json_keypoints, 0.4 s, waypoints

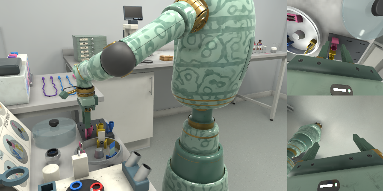R 185 -570 290, 0 0 -100, 0 -100 0, 110. L 397 372 84, 3 4 -100, 76 -65 0, 38. Base. Camera -139 1014 483, 38 -86 -33, -91 -41 1
{"right": {"points": [185.0, -570.3, 410.2, 184.9, -505.3, 290.2, 184.9, -635.3, 290.2]}, "left": {"points": [393.4, 368.2, 204.2, 418.9, 353.8, 84.4, 375.2, 391.2, 84.3]}, "base": [0.0, 0.0, 0.000]}

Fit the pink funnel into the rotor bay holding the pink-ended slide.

{"right": {"points": [185.0, -570.3, 410.2, 184.9, -505.3, 290.2, 185.0, -635.3, 290.2]}, "left": {"points": [390.0, 365.9, 175.5, 416.7, 352.6, 55.7, 373.2, 390.3, 55.7]}}
